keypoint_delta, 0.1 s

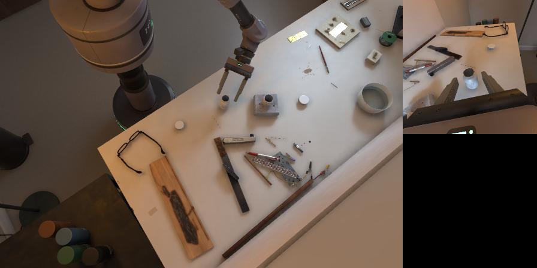R 110 1013 536, -37 57 -73, -89 0 45, 66. Camera 1873, 0 94 34, 100 0 0

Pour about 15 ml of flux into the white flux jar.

R491520486502500500502500500
